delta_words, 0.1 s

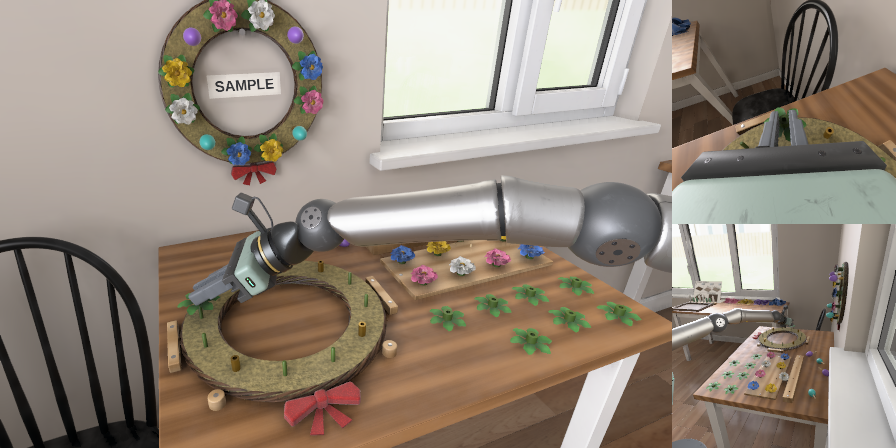R -213 384 530, -86 51 -3, -3 1 100, 14. Base. Camera 454, 0 45 89, 100 0 0

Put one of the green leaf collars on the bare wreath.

R down 5 close 14 B500500500
